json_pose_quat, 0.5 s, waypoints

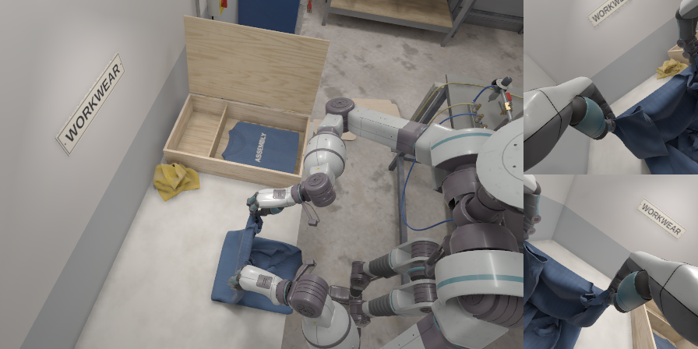R 617 -6 1119, 34 4 -94, 94 8 34, 0, tips 19 54 151, 26 70 154, 6 66 153. L 613 241 1119, 34 -2 -94, -94 9 -34, 0, tips 19 -52 151, 25 -70 154, 6 -66 153. Base. Camera 572 498 2146, 5 -54 -84, -98 -19 6
{"right": {"position": [0.617, -0.006, 1.119], "rotation": [0.113, 0.665, 0.727, 0.129], "gripper": 0.000, "thumb": [0.019, 0.054, 0.151], "index": [0.026, 0.070, 0.154], "middle": [0.006, 0.066, 0.153]}, "left": {"position": [0.613, 0.241, 1.119], "rotation": [0.121, -0.663, 0.729, -0.123], "gripper": 0.000, "thumb": [0.019, -0.052, 0.151], "index": [0.025, -0.070, 0.154], "middle": [0.006, -0.066, 0.153]}, "base": [0.000, 0.000, 0.000]}

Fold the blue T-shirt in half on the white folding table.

{"right": {"position": [0.573, -0.007, 1.087], "rotation": [0.118, 0.657, 0.732, 0.139], "thumb": [0.025, 0.081, 0.139], "index": [0.029, 0.047, 0.144], "middle": [0.007, 0.057, 0.149]}, "left": {"position": [0.570, 0.238, 1.087], "rotation": [0.123, -0.652, 0.736, -0.131], "thumb": [0.025, -0.081, 0.138], "index": [0.029, -0.048, 0.145], "middle": [0.007, -0.058, 0.149]}}
